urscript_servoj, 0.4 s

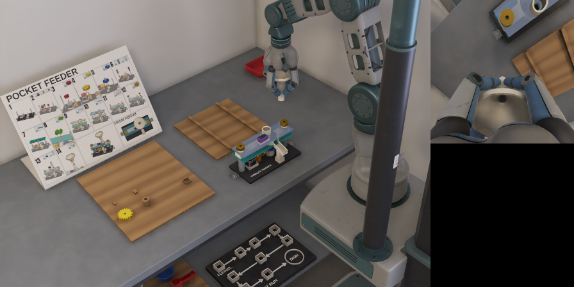R joints 43 -44 14 109 0 57 -9, 537 -108 134, 0 0 -100, 99 17 0, 15, tips 0 -17 156, 17 0 156, 0 17 156, -17 0 156. Torso joints 564. Base. Camera -590 934 1148, 65 -44 -62, -61 -79 -8
servoj([0.7538, -0.7697, 0.2390, 1.9082, -0.0019, 0.9973, -0.1549])
rq_move(231)
set_thumb([0.000, -0.017, 0.156])
set_index([0.017, 0.000, 0.156])
set_middle([0.000, 0.017, 0.156])
set_ring([-0.017, 0.000, 0.156])
set_torso([0.564])
set_base([0.000, 0.000, 0.0000])

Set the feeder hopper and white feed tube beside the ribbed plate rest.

servoj([0.7959, -0.7868, 0.4346, 1.9262, 0.0035, 0.7826, -0.0064])
rq_move(255)
set_thumb([0.000, -0.012, 0.153])
set_index([0.008, 0.000, 0.152])
set_middle([0.000, 0.008, 0.152])
set_ring([-0.009, 0.000, 0.153])
